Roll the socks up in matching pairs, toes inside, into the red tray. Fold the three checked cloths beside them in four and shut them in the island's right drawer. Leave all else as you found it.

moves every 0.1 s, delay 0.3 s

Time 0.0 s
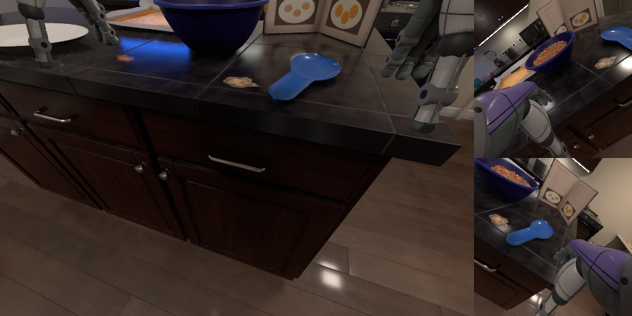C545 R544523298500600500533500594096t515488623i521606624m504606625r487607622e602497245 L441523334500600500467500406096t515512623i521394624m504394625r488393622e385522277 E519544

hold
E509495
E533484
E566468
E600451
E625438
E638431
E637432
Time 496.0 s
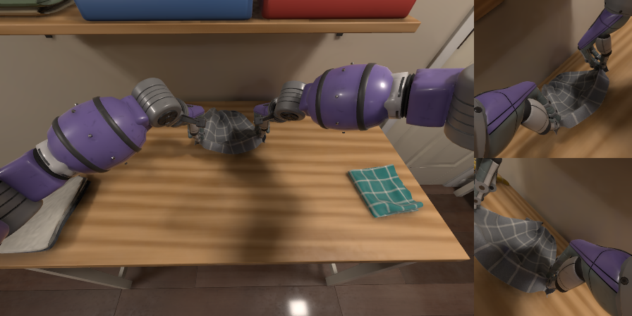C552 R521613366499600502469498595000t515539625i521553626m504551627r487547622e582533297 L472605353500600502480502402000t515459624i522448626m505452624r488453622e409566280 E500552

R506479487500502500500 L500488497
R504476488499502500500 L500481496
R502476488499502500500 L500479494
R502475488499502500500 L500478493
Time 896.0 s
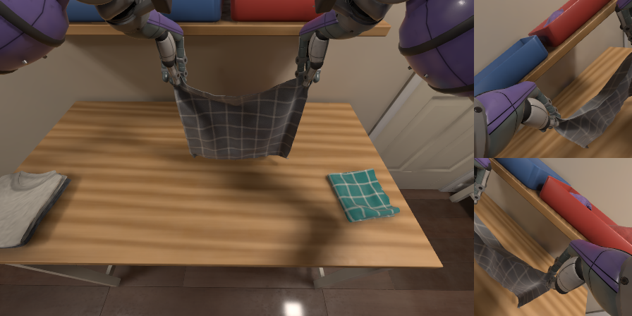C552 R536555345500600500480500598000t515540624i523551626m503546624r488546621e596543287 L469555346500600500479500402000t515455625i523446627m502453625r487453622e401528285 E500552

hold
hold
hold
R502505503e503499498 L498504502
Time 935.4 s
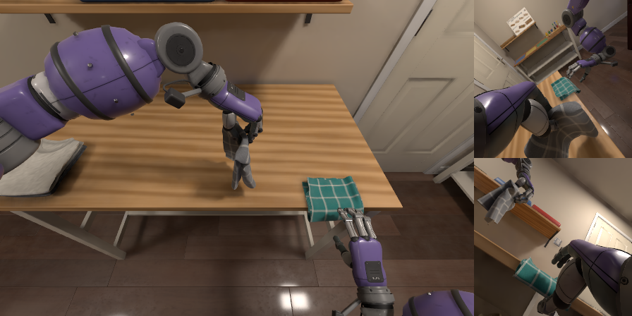C552 R569632297500550587500413550075t515502624i521592625m504592625r488592622e612570247 L503582328500600500400500501000t514459623i516444626m503447624r488451621e416545294 E500552

R500500500
R500500500500500500500
R500500501
R500500507
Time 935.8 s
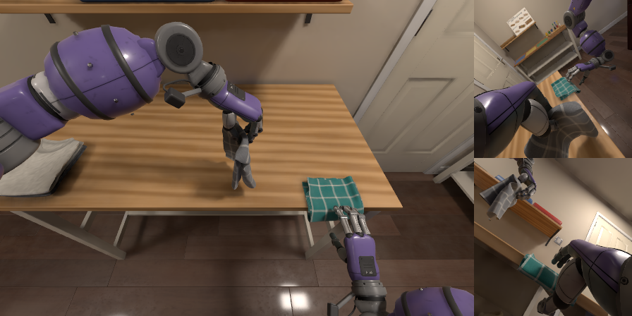C552 R569633298500550587500413550075t515502624i521592625m504592625r488592622e612571246 L503582328500600500400500501000t514459623i516444626m503447624r488451621e416545294 E500552

R500499514
R500499518
R500499519
R500499519
R500498517
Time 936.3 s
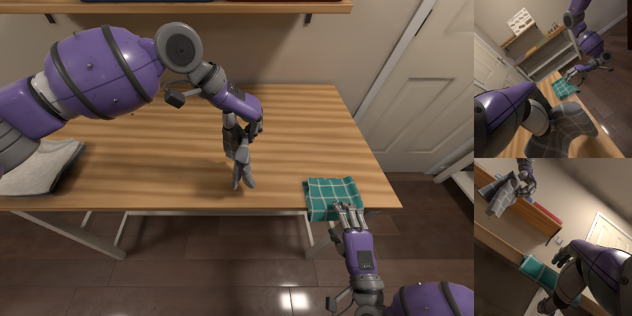C552 R569633303500550587500413550075t515502624i521592625m504592625r488592622e612570248 L503582328500600500400500501000t514459623i516444626m503447624r488451621e416545294 E500552

R500499510
hold
hold
hold
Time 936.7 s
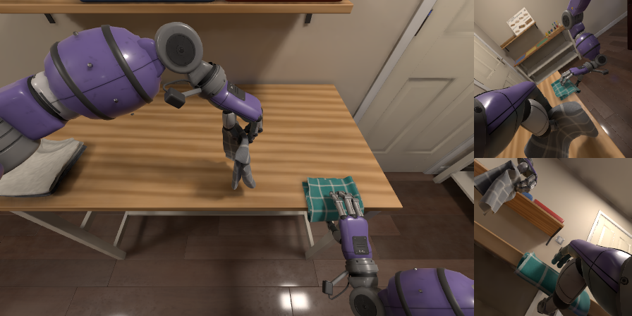C552 R569633309500550587500413550075t515502624i521592625m504592625r488592622e611570250 L503582328500600500400500501000t514459623i516444626m503447624r488451621e416545294 E500552

R500498499t500507500i500495500m500495500r500495500
R500497499
R500496498t500506500i500496500m500495500r500495500
R500496498t500506500i500495500m500495500r500495500
R501496498m500495500r500495500
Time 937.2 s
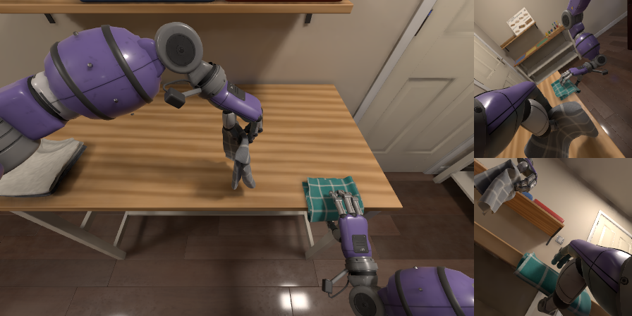C552 R569632309500550587500413550066t515507624i521588625m504588625r488588622e612569249 L503582328500600500400500501000t514459623i516444626m503447624r488451621e416545294 E500552

R500497499t500505500i500495500m500495500r500495500
R500497499t500504500i500495500m500495500r500495500
R500496498t500504500i500495500m500495500r500495500
R500496498t500504500i500495500m500495500r500495500
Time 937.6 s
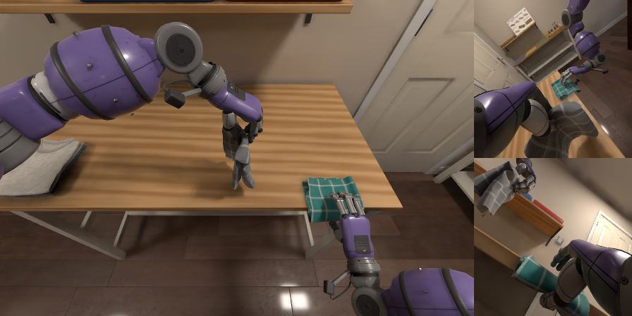C552 R569630308500550587500413550055t515513624i521583625m504582625r488582622e612568249 L503582328500600500400500501000t514459623i516444626m503447624r488451621e416545294 E500552

R500496498i500495500m500495500r500495500
R500497499t500504500i500495500m500495500r500495500
R500497499i500495500m500495500r500495500
R500496498t500504500i500495500m500495500r500495500
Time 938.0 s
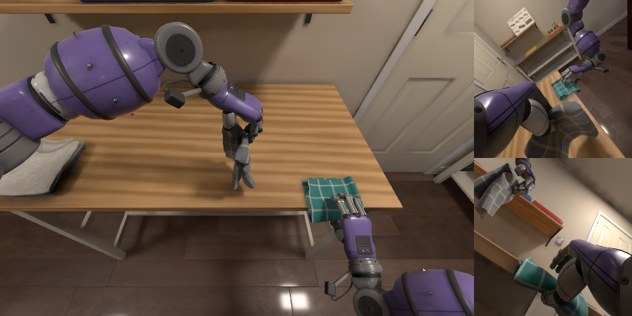C552 R569629308500550587500413550044t515517624i521576626m504575625r488576622e613567248 L503582328500600500400500501000t514459623i516444626m503447624r488451621e416545294 E500552

R500496498t500504500i500495500m500495500r500495500
R500496498t500504500i500494500m499495500r500495500
R500497499t500504500i500494500m499495500r500495500
R500498499t500504500i500494500m500495500r500495500
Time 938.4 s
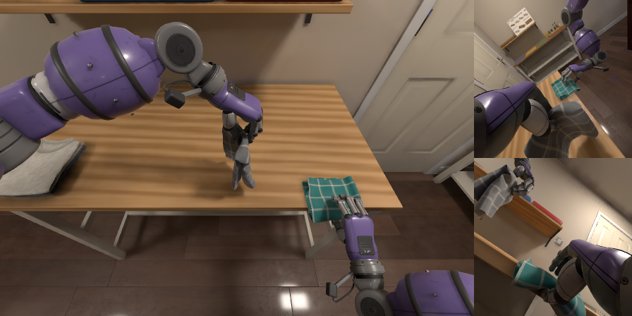C552 R569627307500550587500413550033t515521624i521570626m505569625r488569622e614566248 L503582328500600500400500501000t514459623i516444626m503447624r488451621e416545294 E500552

R500499498t500504500i500494500m500495500r500495500
R500500498t500504500i500494500m500495500r500495500
R500502498t499504500i500494500m500495500r500495500e499501504
R500503498t499505500i500494500m500495500r500495500
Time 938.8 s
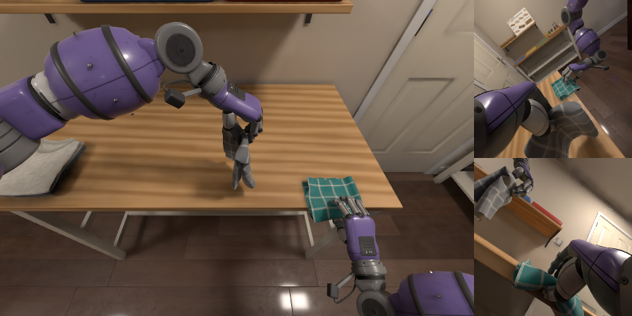C552 R569626306500550587500413550021t516526624i521562626m504563625r488563622e615566247 L503582328500600500400500501000t514459623i516444626m503447624r488451621e416545294 E500552

R500503499t500505500i500494500m500495500r500495500
R500503498t500505500i500493499m500495500r500494500
R500503498t500505500i500493499m500495500r500494500
R500503499t500505500i500494499m500495500r500494500
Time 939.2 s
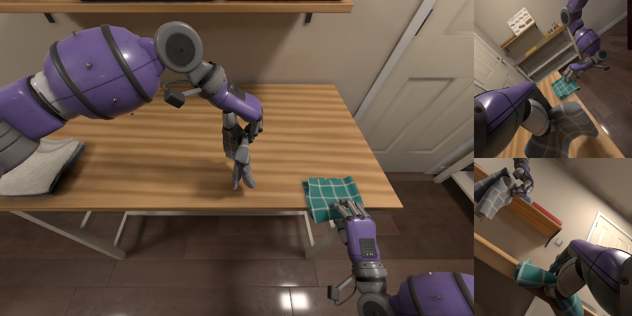C552 R569627305500550587500413550009t515531624i521555626m504556625r488557622e614566248 L503582327500600500400500501000t514459623i516444626m503447624r488451621e416545294 E500552

Rt500506500m500494500r500494500
R500502499i500497499m500494499
Rt501515495i499490496m501495497
R500502500t502527490i498484493m501491495
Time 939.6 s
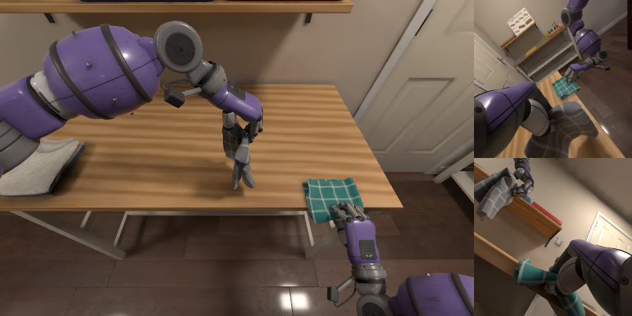C552 R569628305500550587500413550005t515532626i521552626m504552627r488549622e614567248 L503582327500600500400500501000t514459623i516444626m503447624r488451621e416545294 E500552

Rt504534485i497479490m501489494r500499499
hold
hold
hold
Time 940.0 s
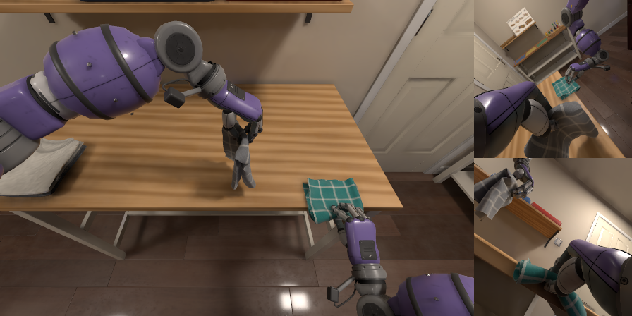C552 R569627305500549587500413549002t515534625i521551626m503551626r487548623e614567248 L503582327500600500400500501000t514459623i516444626m503447624r488451621e417545294 E500552

hold
Re500502495
Re502503486
Re502505480
Re502505478
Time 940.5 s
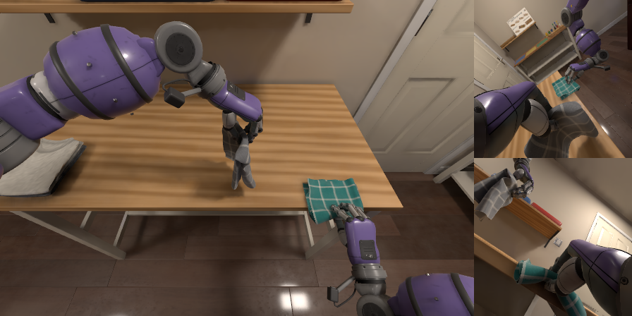C552 R569627305500549587500413549001t515535625i521552626m502551626r487549622e614567247 L503582327500600500400500501000t514459623i516444626m503447624r488451621e417545294 E500552

Re502506478
Re501506478
Re500506478
Re498506478
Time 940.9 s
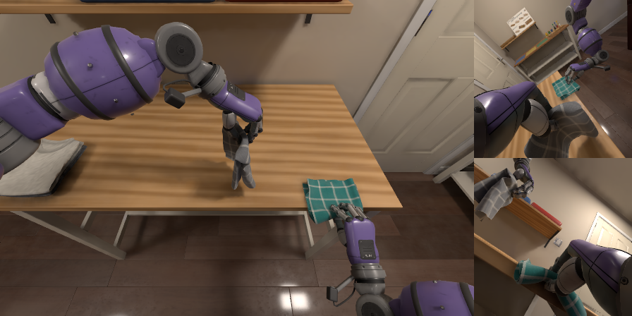C552 R569628305500549587500413549001t515535625i521552626m502551626r487549622e615569239 L503582328501600500400501501000t514459623i516444626m503447624r488451621e417545294 E500552

Re497507478
Re497507477
Re496508477
Re494508477
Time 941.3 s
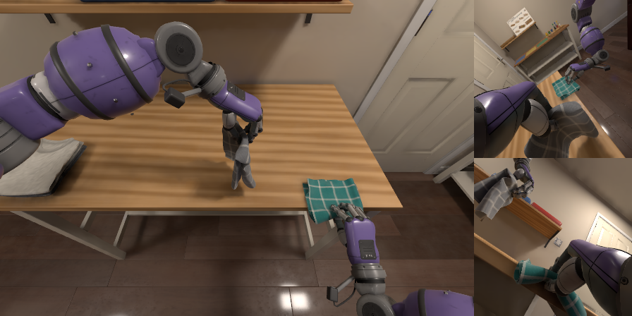C552 R569628305500549587500413549001t515535625i521552626m502551626r487549622e615571230 L503582328501600500400501501000t514459623i516444626m503447624r488451621e417545294 E500552

Re493508477
Re491509475
Re489510474
Re487510474
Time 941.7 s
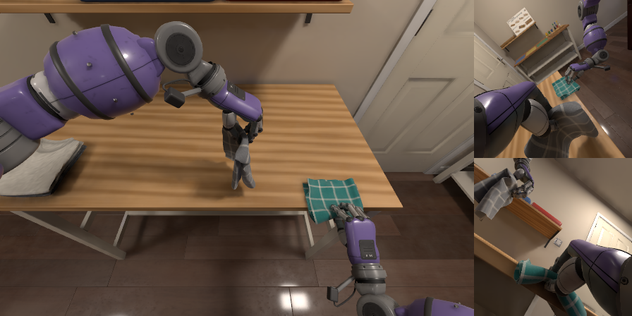C552 R569627305500549587500413549001t515535625i521552626m502551626r487549622e613574221 L503582328501600500400501501000t514459623i516444626m503447624r488451621e416545294 E500552

Re485511473
Re483512473
Re479513472
Re477512474
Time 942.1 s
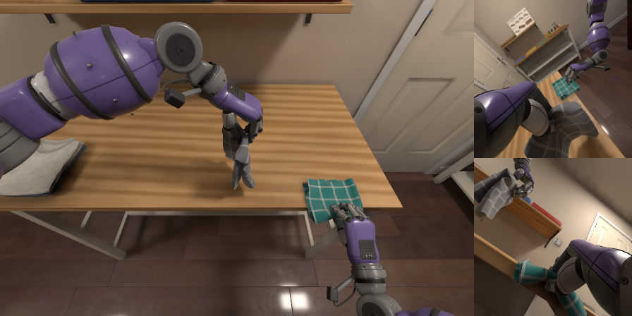C552 R569628305500549587500413549001t515535625i521552626m502551626r487549622e608577210 L503582328501600500400501501000t514459623i516444626m503447624r488451621e417545294 E500552

Re475512475
Re473513476
Re472513478
Re472512482
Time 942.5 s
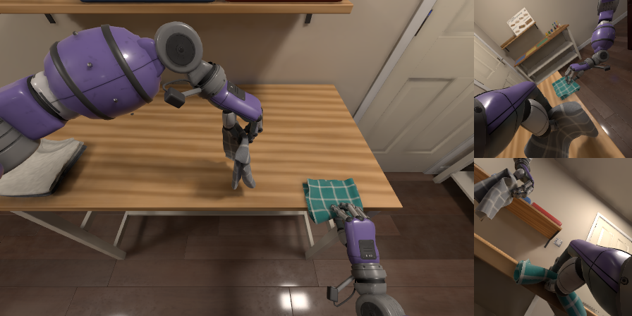C552 R569628305500549587500413549001t515535625i521552626m502551626r487549622e600582199 L503582328500600500400500501000t514459623i516444626m503447624r488451621e417545294 E500552

R499500501497500500500e474509483 L498499500
R500492503493500500500e481503483 L495499499500499501500
R500485506489500501500 L491498498500498502500
R500480510485501501500 L488498497499497502500
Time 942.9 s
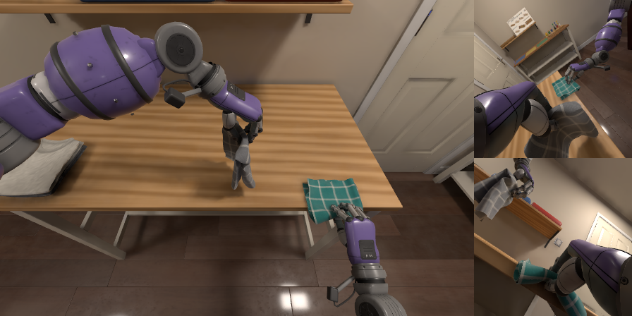C552 R569627305500550587499413550001t515535625i521552626m502551626r487549622e588587191 L503582328500600500400500501000t514459623i516444626m503447624r488451621e416545294 E500552

R499477512484500500500 L486497497499497502500
R498475512484499499500e420529501 L486497497499497502500
R499478510485499499500e424529518 L485497498500496502500
R501482509484500500500e448523529 L484497497499496503500
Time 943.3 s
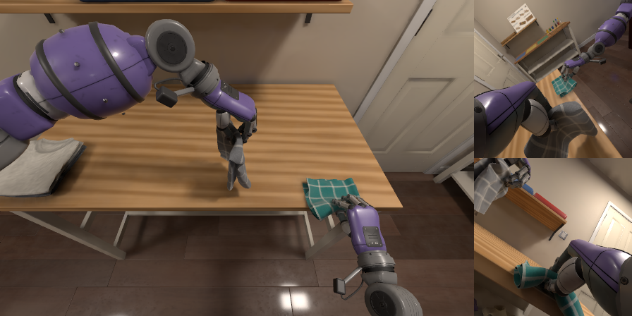C552 R569620309500566575500425566001t515535625i522551626m502550626r487548622e574591185 L499581326498600499400498497000t514459623i516444626m503447624r488451621e413544292 E500552

R500483510484500501500e478517532 L483497496499496503500
R500482511485500500500e498514534 L483496496499496503500
R500482511485500500500e513513535 L482497496499496503500
R500482511485500500500e524510537 L482497496499496503500
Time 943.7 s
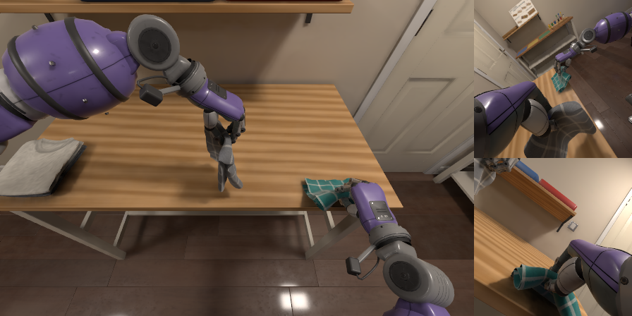C552 R569612312499581559499441581001t515535625i522551626m502550626r487548622e552601194 L492580325494600498401494491000t514459623i516444626m503447624r488451621e408542289 E500552

R500480511486499500500e536505539 L481496496499496503500
R500479510486495499500e548499539 L479496496499496504500
R501480508486493499500e550494541 L478496495499495504500
R500480508487492499500e543491544 L478496495499495504500
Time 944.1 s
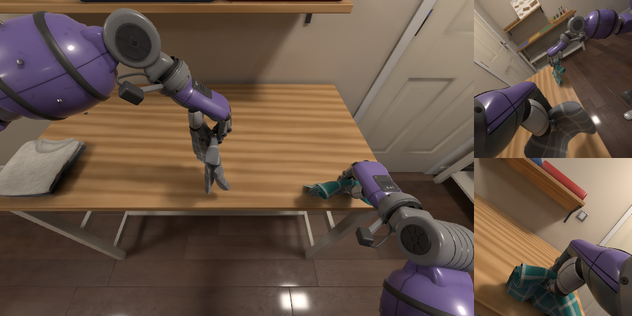C552 R568605316499591541499459591001t515535625i522551626m502550626r487548622e561605210 L484578323490599497402490486000t514459623i516444626m503447624r488451621e403540286 E500552

R500480508487492499500e534490546 L478496495499495503500
R500479509487491499500 L477496495499495503500
R500480506488490498500 L479496495499495503500
R500483502490488497500 L480496496499496504500
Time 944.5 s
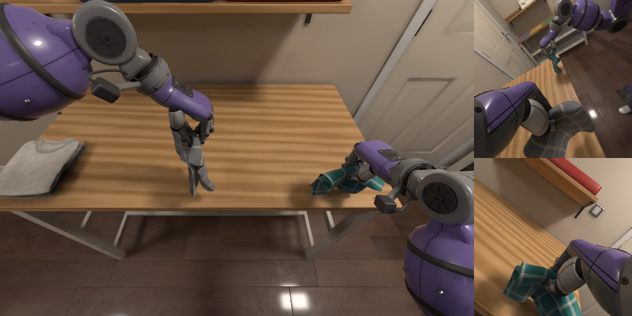C552 R569597319498597523489477597001t515535625i522551626m502550626r487548622e578602227 L474577321486599495403485479000t514459623i516444626m503447624r488451621e397538281 E500552

R500484500491485497500 L482496496499496504500
R500484499492484497500e528477522 L482496496499496503500
R500485499492484497500e532472518 L482496496499496503500
R500486499492485497500e531470516 L482496496499496503500
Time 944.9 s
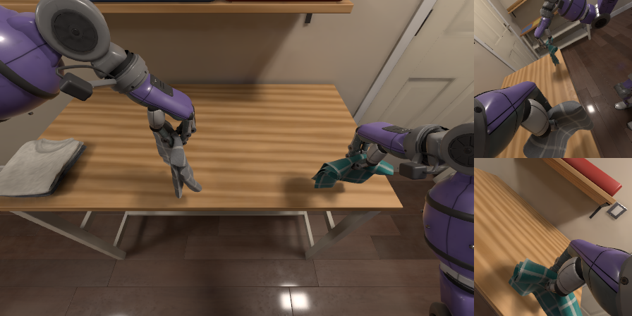C552 R569589320499600508471492595001t516534625i522551626m502550626r487548622e588595243 L466575319481598492406480473000t514459623i516444626m503447624r488451621e393536276 E500552

R499485499493485497500e526470516 L482497496499496503500
R499485499492484497500e524469517 L482497496499496503500
R499485498492484496500e522468515 L482497496499496503500
R499487496493485495500e518470513 L482497496499496503500
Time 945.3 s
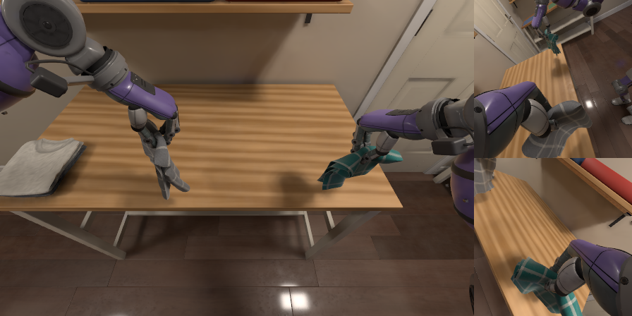C552 R569583319504600497451505587001t516534625i522551626m502550626r487548622e601582250 L458573317478597490409476468000t514459623i516444626m503447624r488451621e389535272 E500552

R499487495495485495500e515472511 L481496497500496503500
R499489495495485495500e512474511 L482496496500496503500
R499488495494484494500e510474513 L482496496499496503500
R499488495494484494500e506476514 L482497496499496503500
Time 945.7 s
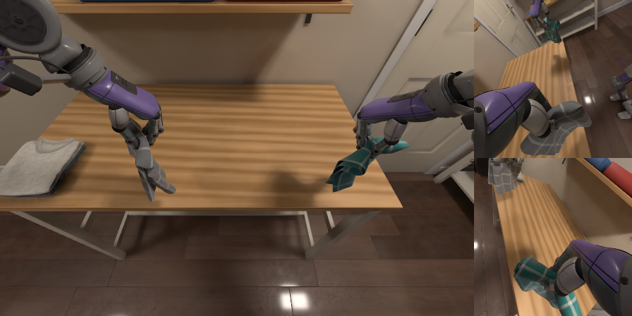C552 R568577317512599489433517573001t516534625i522551626m502550626r487548622e609570256 L450572316475596488412472463000t514459623i516444626m503447624r488451621e386533267 E500552

R499488494494484494500e504477513 L481497496499496503500
R498488494495485494500e502479513 L482496496499496503500
R499491496496488495500e501484511 L486497497499497502500
R500496498
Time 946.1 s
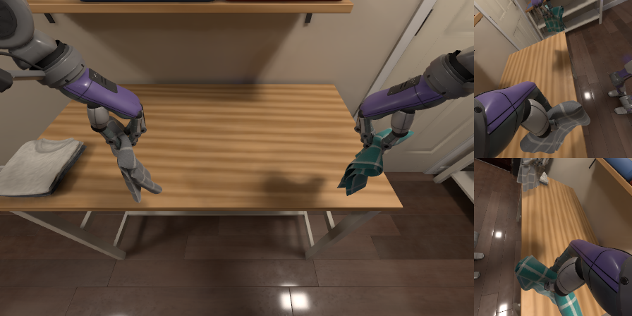C552 R569572315524596485421529554001t517534625i522551626m502550626r487547622e612559261 L442571314471595485415468458000t514459623i516444626m503447624r488451621e383532263 E500552

L498500500500499501500
R500500500500500500500
hold
hold
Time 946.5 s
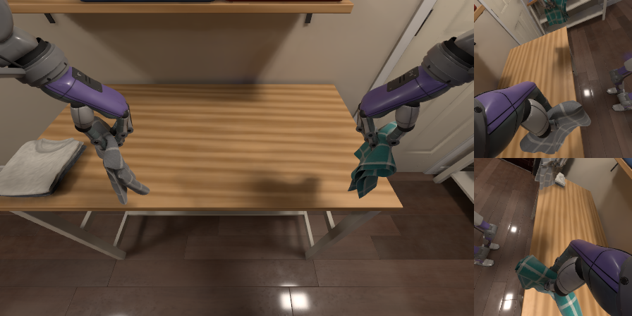C552 R569570313530594484417534544001t517534625i522551626m502550626r487547622e612555264 L439570313470594484417466456000t514459623i516444626m503447624r488451621e382531261 E500552

hold
hold
hold
hold
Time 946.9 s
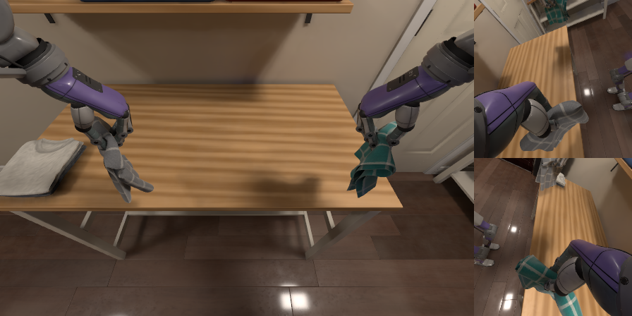C552 R568570314530594484417534544001t517534625i522551626m502550626r487547622e612555264 L439570313470594484417466455000t514459623i516444626m503447624r488451621e382531261 E500552

hold
hold
hold
hold
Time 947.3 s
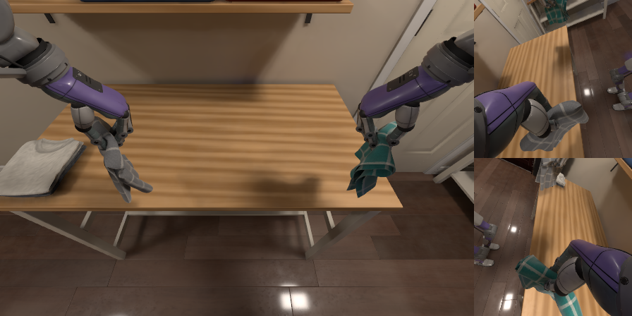C552 R568570314530594484417534544001t517534625i522551626m502550626r487547622e612555264 L439570313470594484417466455000t514459623i516444626m503447624r488451621e382531261 E500552

hold
hold
hold
hold
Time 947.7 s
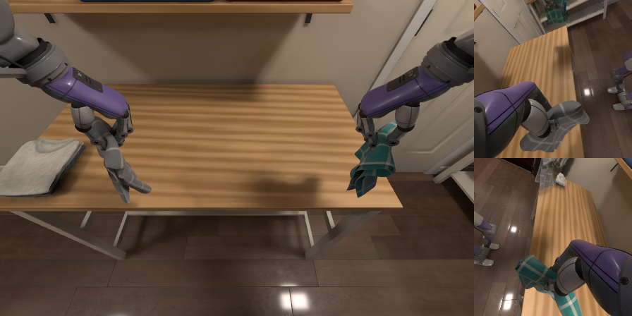C552 R568570314530594484417534544001t517534625i522551626m502550626r487547622e612555264 L439570313470594484417466455000t514459623i516444626m503447624r488451621e382531261 E500552

hold
hold
hold
hold
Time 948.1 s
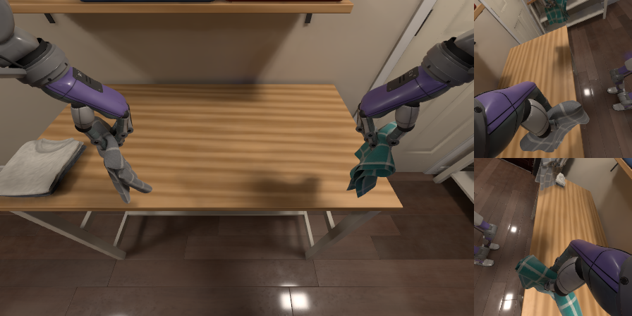C552 R568570314530594484417534544001t517534625i522551626m502550626r487547622e612555264 L439570313470594484417466455000t514459623i516444626m503447624r488451621e382531261 E500552

hold
hold
hold
hold
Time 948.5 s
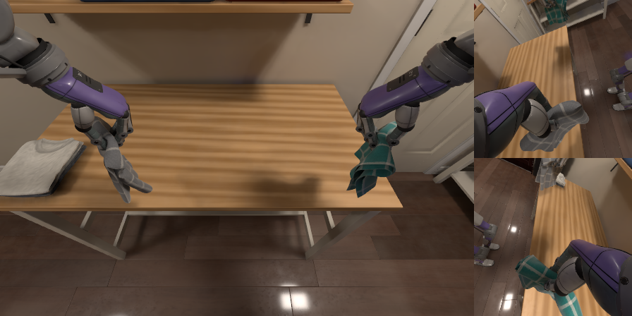C552 R568570314530594484417534544001t517534625i522551626m502550626r487547622e612555264 L439570313470594484417466455000t514459623i516444626m503447624r488451621e382531261 E500552

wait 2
B500500503
B500500507
B500500511
B500500515
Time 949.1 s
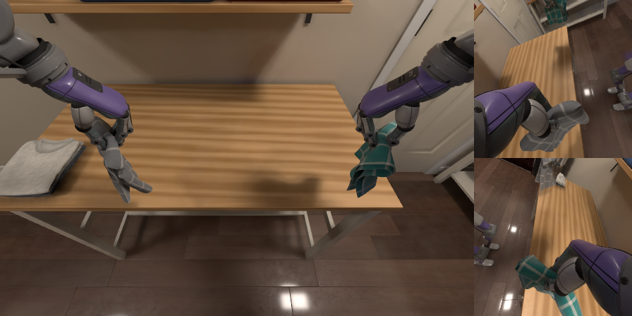C552 R568570314530594484417534544001t517534625i522551626m502550626r487547622e612555264 L439570313470594484417466455000t514459623i516444626m503447624r488451621e382531261 E500552

B500500519
B500500523
B500500526
B500500530
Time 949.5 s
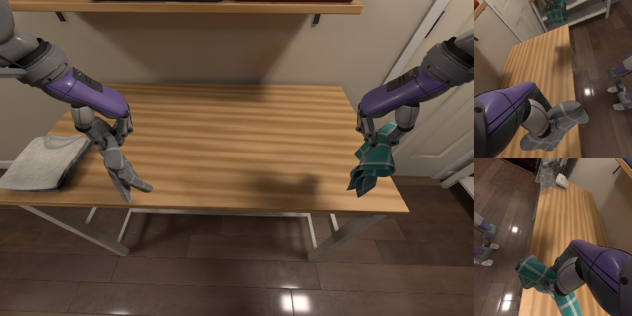C552 R568570314530594484417534544001t517534625i522551626m502550626r487547622e612555264 L439570313470594484417466455000t514459623i516444626m503447624r488451621e382531261 E500552

B500500534
B500500537
B500500541
B500500545
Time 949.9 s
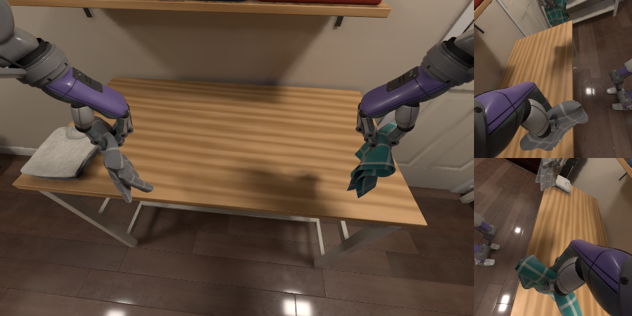C552 R568570314530594484417534544001t517534625i522551626m502550626r487547622e612555264 L439570313470594484417466455000t514459623i516444626m503446624r488451621e382531261 E500552

B500500547
B500500551
B500500554
B500500558
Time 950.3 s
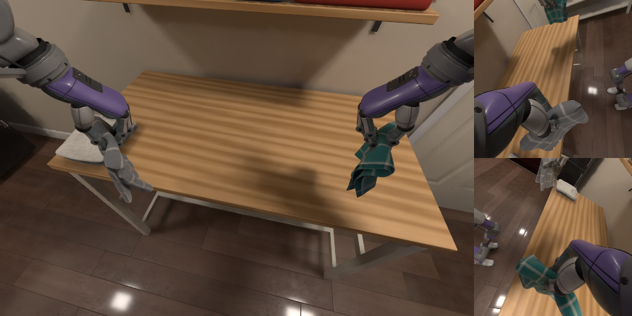C552 R568570314530594484417534544001t517534625i522551626m502549626r487547622e612555264 L439570313470594484417466455000t514459623i516444626m503446624r488451621e382531261 E500552

B500500561
B500500564
B500500566
B500500568
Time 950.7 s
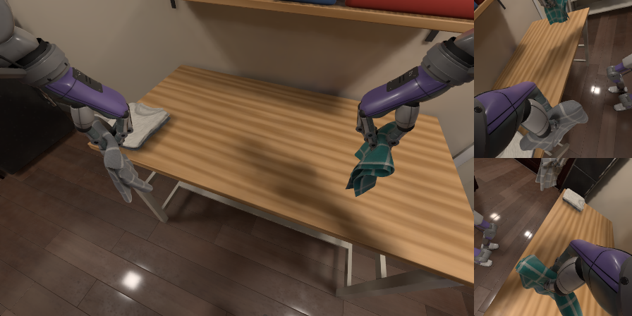C552 R568570314530594484417534544001t517534625i521551626m502549626r487547622e612555264 L439570313470594484417466455000t514459623i516444626m503446624r488451621e382531261 E500552

B500500571
B500500574
B500500577
B500500579
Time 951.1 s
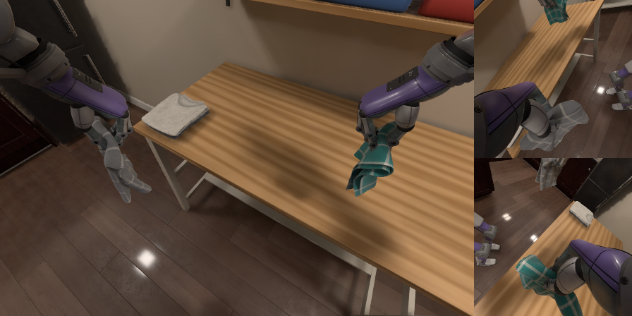C552 R568570314530594484417534544000t518535625i521551626m502549626r487547622e612555264 L439570313470594484417466455000t513459623i516444626m503446624r488451621e382531261 E500552

B500500581
B500500583
B500500583
B500500586
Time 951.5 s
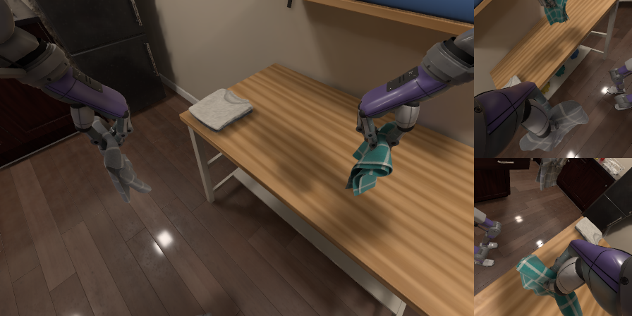C552 R568570314530594484417534544000t518535625i521551626m502549625r487547622e612555264 L439570313470594484417466455000t513459623i516444626m503446624r488451621e382531261 E500552

B500500588
B500500587
B500500589
B500500590
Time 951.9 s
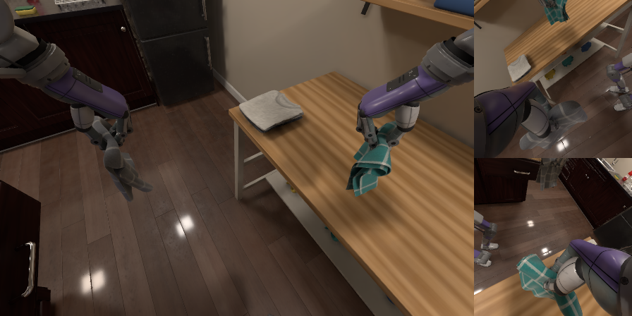C552 R568570314530594484417534544000t519535625i521551626m502549625r487547622e612555264 L439570313470594484417466455000t513459623i517444626m503446624r488451621e382531261 E500552

B500500590
B500500590
B500500591
B500500591
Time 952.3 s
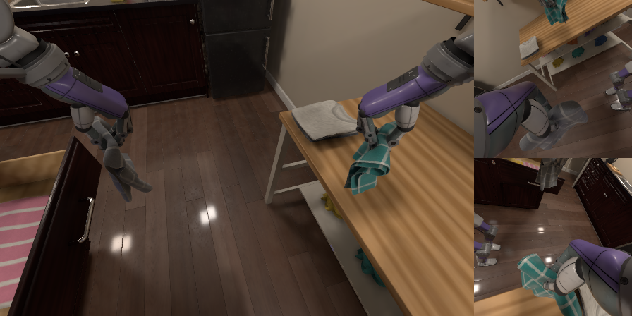C552 R568570314530594484417534544000t519535625i521551626m502548625r487547622e612555264 L439570313470594484417466455000t513459623i517444626m503446624r488451621e382531261 E500552

B500500591
B500500592
B500500592
B500500592
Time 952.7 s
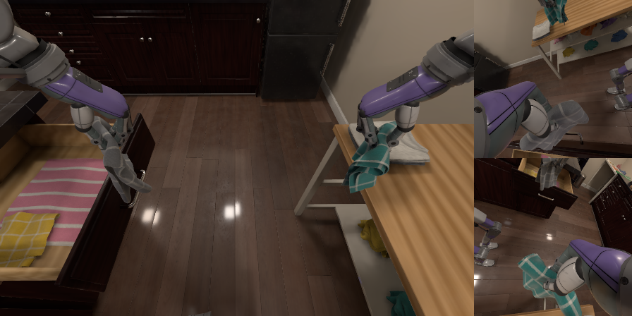C552 R568570314530594484417534544000t519535625i521551626m503548625r487547622e612555264 L439570313470594484417466455000t513459623i517444626m503446624r488451621e382531261 E500552

B500500589
B500500588
B500500590
B500500587
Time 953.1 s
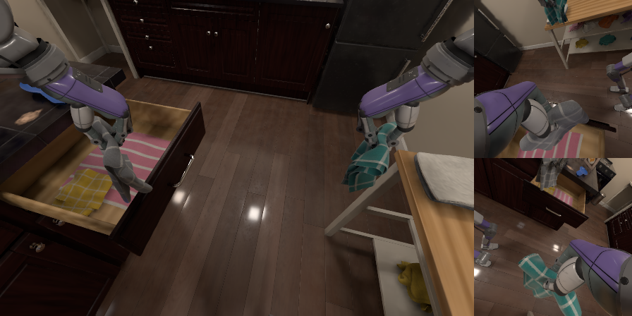C552 R568570314530594484417534544000t520535625i521551626m503548625r487547622e612555264 L439570313470594484417466455000t513459623i517444626m503446624r488451621e382531261 E500552

B500500584
B500500582
B500500582
B500500581
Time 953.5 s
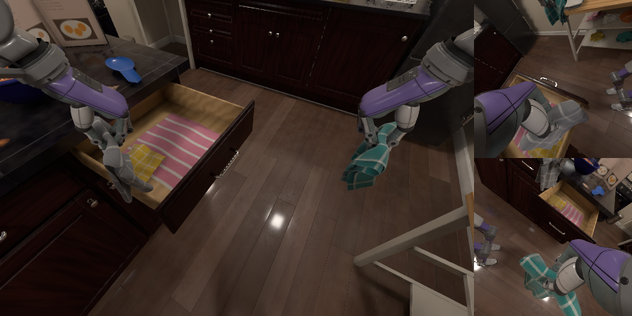C552 R568570314530594484417534544000t520535625i521551626m503547625r487547622e612555264 L439570313470594484417466455000t513459623i517444626m503446624r488451621e382531261 E500552

B500500580
B500500578
B500500575
B500500573
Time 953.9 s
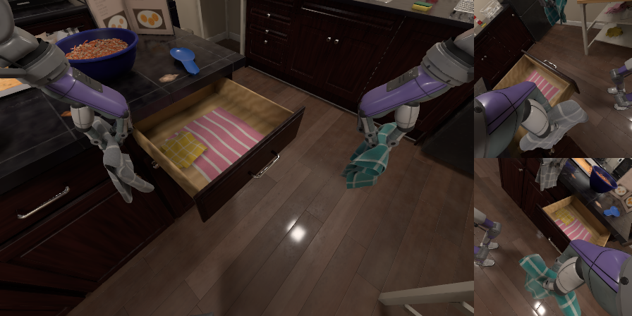C552 R568570314530594484417534544000t520535625i521551626m503547625r487547622e612555264 L439570313470594484417466455000t513459623i517444626m503446625r488451621e382531261 E500552

B500500570
B500500567
B500500563
B500500561
